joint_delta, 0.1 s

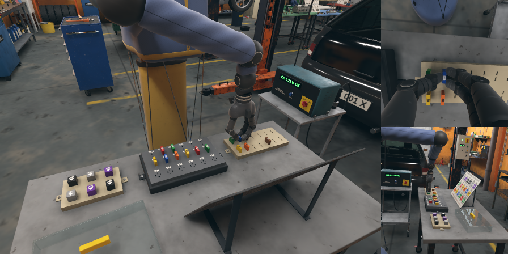R joints 91 11 -114 104 -64 -5 93, 642 98 46, 0 6 -100, 3 100 6, 3, tips 0 -14 176, 15 11 178, -15 12 178. Torso joints 824. Base. Camera 1257 -403 620, -75 33 -57, 40 92 0

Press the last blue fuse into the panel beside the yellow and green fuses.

R500500500500500500500497t500527484i500478489m500479490 B500500500
